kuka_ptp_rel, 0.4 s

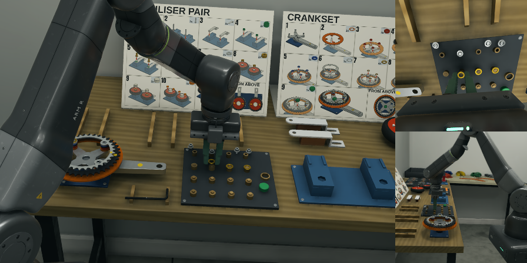R joints 39 49 79 0 52 -33, 443 -394 34, 0 0 -100, -12 -99 0, 16. Torso joints 478. Base. Camera -441 -231 737, 81 -11 -57, -10 -99 5

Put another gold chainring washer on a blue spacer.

PTP_REL {A1 -4.53, A2 -8.70, A3 6.44, A4 -0.02, A5 2.25, A6 4.55}
GRIP(13.2)
